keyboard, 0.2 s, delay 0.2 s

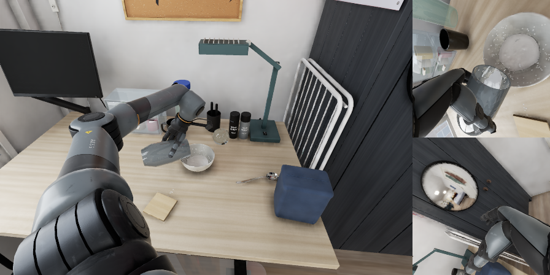R 447 280 201, -31 7 95, 93 24 28, 96, tips 17 -13 122, 29 106 124, 6 107 125, -18 107 121. L -144 535 607, -42 69 -59, 29 -51 -81, 86, tips 15 6 124, 28 -98 126, 6 -96 126, -17 -95 122. Camera 651, 0 61 80, 100 0 0

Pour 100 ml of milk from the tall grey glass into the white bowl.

L> x15
